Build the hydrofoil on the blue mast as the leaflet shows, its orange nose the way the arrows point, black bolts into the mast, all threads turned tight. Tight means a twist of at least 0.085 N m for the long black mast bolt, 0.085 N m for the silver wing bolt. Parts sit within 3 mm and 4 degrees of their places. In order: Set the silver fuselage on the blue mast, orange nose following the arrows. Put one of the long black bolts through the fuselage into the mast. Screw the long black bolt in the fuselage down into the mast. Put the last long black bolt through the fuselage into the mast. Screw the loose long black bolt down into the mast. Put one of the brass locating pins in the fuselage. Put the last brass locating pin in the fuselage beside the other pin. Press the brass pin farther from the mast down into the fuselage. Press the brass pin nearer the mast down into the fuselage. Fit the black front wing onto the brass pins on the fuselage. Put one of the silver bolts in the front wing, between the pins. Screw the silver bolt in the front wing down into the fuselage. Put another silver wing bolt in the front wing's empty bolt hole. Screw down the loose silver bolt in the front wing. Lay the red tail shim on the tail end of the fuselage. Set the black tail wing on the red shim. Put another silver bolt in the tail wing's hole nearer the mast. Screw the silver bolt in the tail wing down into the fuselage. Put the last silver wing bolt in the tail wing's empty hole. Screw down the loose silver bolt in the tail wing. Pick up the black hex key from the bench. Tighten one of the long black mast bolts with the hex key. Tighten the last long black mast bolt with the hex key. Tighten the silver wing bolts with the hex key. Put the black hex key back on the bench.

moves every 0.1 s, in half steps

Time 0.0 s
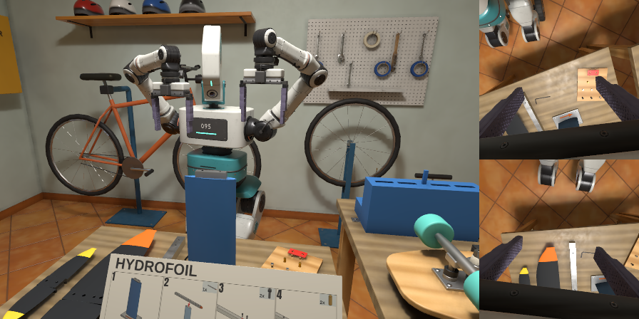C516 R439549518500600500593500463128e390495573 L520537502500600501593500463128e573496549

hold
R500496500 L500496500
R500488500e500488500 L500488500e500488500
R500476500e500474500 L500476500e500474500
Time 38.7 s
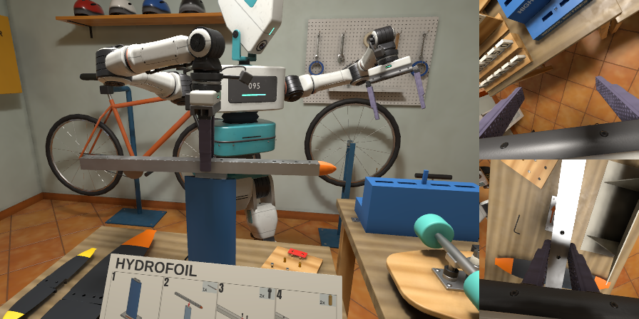C516 R482551411498600500494500400030e419494448 L636529499522594474419533548128e630495586

R494498500
R494500500
R495500503
hold
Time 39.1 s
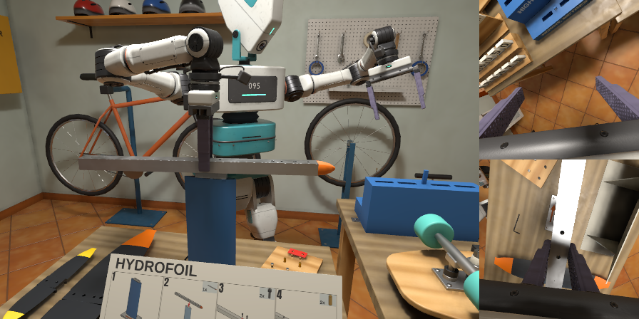C516 R481551411498600500494500400030e418494449 L636529499522594474419533548128e630495586

R495498505
hold
R496498505
R500498506
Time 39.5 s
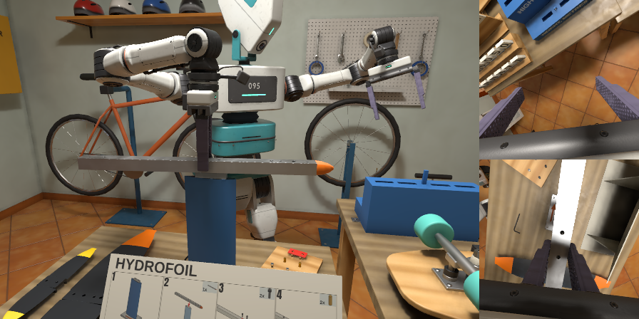C516 R480551412498600500494500400030e417494449 L636529499522594474419533548128e630495586

R502498507
R507498506
R506498502500502500500
R506498500500504500500
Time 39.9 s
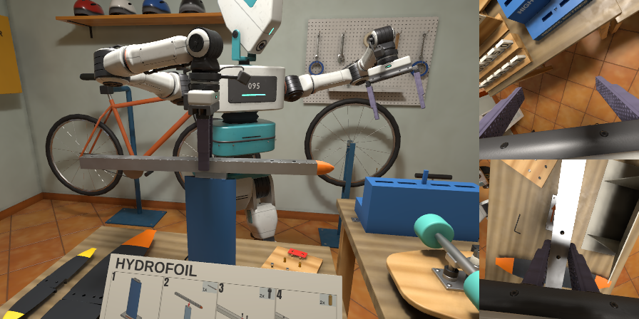C516 R481551412498600500493499400030e417494449 L636529499522594474419533548128e630495586

R504498499500502500500
R502496499500496500500
R501496498500492500500
hold
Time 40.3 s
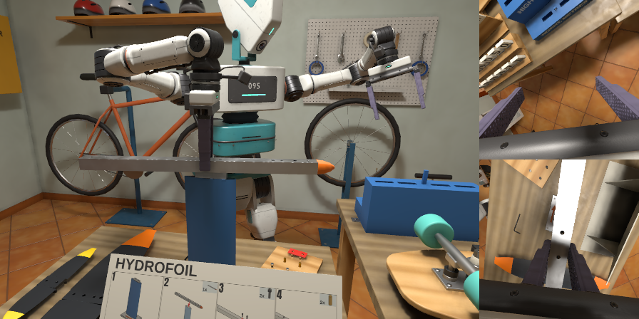C516 R481551412498600500496500400030e418494449 L636529499522594474419533548128e630495586

R501498498500502500500
R499498498500504500500
R499498498500506500500
hold
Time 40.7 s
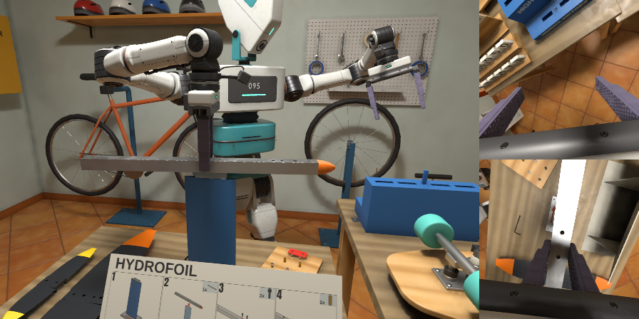C516 R481551412499600500493500400030e417494449 L636529499522594474419533548128e630495586

R498498499499500502500
R498498499499494502500
R498498499499492502500
R496500499499498502500
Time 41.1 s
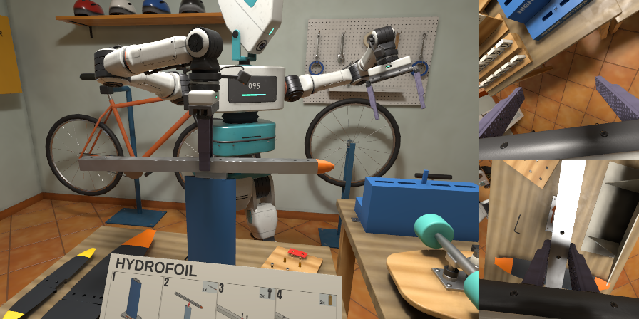C516 R481551412499600500496500400030e417494449 L636529500522594474419533548128e630495586

R494500498499506502500
hold
R496498499
R498498499499496502500
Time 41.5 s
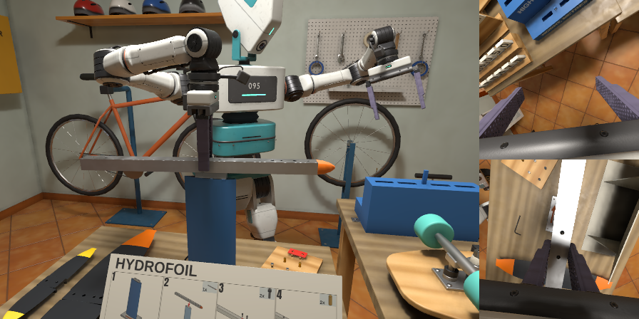C516 R481551412499600500493500400030e417495449 L636529499522594474419533548128e630495586

R498500501499492502500
R499500502499496502500
R500500500499504502500
R500498500501508502500
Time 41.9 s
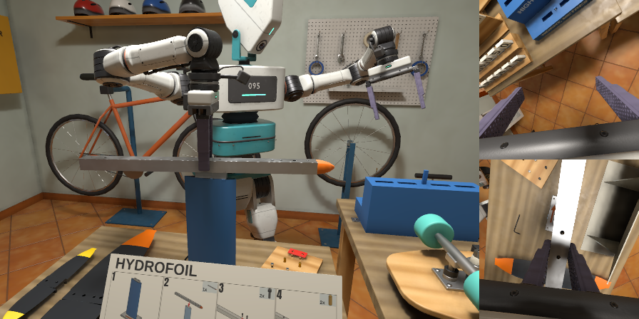C516 R481551412499600500493499400030e417495449 L636529499522594474419533548128e630495586

hold
hold
R500500500
R500504500500496500500
R500508500
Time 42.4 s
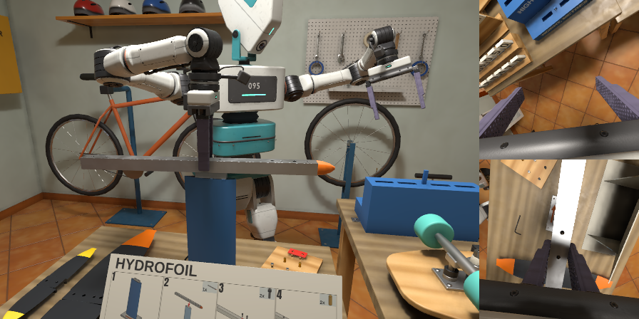C516 R481551412499600500493500400030e417495449 L636529500522594474419533548128e630495586

R500514500
R500518500
R500522500501500502500
R500526500
